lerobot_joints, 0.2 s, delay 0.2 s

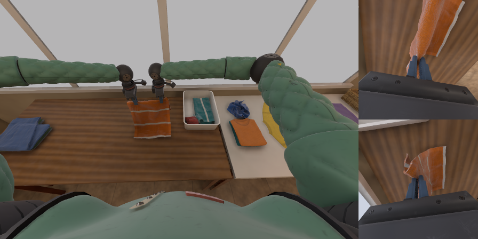R joints 84 17 -98 96 83 -81 -16, 726 122 236, 0 0 -100, -99 -11 0, 5. L joints 97 54 -115 112 86 -70 -26, 709 289 236, 1 0 -100, -99 -12 -1, 8. Torso joints 843. Base. Head 0 52. Camera 142 5 794, 61 0 -79, 0 -100 0
{"right_j1.pos": 83.8, "right_j2.pos": 16.6, "right_j3.pos": -97.6, "right_j4.pos": 96.1, "right_j5.pos": 82.5, "right_j6.pos": -81.2, "right_j7.pos": -15.8, "right_grip.pos": 4, "left_j1.pos": 97.1, "left_j2.pos": 54.4, "left_j3.pos": -115.0, "left_j4.pos": 112.3, "left_j5.pos": 85.6, "left_j6.pos": -70.1, "left_j7.pos": -25.6, "left_grip.pos": 7, "t1.pos": 843.4, "forward.pos": 0.0, "left.pos": 0.0, "turn_left.pos": 0.0, "pan.pos": 0.0, "tilt.pos": 52.1}

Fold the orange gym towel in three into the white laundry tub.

{"right_j1.pos": 86.9, "right_j2.pos": 17.8, "right_j3.pos": -94.9, "right_j4.pos": 98.7, "right_j5.pos": 85.9, "right_j6.pos": -84.6, "right_j7.pos": -17.8, "right_grip.pos": 0, "left_j1.pos": 100.4, "left_j2.pos": 55.9, "left_j3.pos": -112.2, "left_j4.pos": 115.5, "left_j5.pos": 89.1, "left_j6.pos": -75.0, "left_j7.pos": -22.1, "left_grip.pos": 4, "t1.pos": 843.4, "forward.pos": 0.0, "left.pos": 0.0, "turn_left.pos": 0.0, "pan.pos": 0.1, "tilt.pos": 51.9}
